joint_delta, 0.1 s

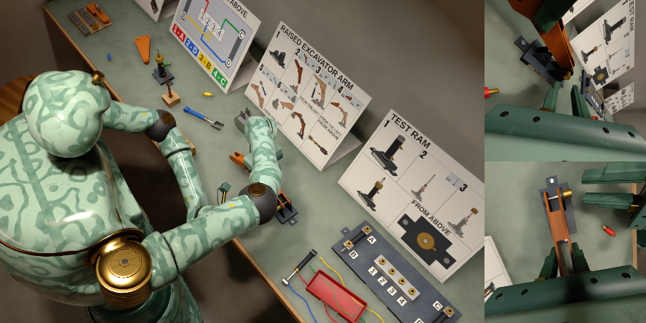R joints 86 1 -106 61 113 -94 -6, 519 -29 77, 1 -16 -99, -99 -11 1, 26. L joints 59 -5 -111 81 12 -92 4, 467 -127 58, 89 -24 -38, 13 -68 72, 24. Torso joints 377. Base. Camera 93 -598 1267, 28 46 -84, 85 -52 0

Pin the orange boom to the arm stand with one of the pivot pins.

R499495497492500496501524 L485508536519522478516500 B500500500
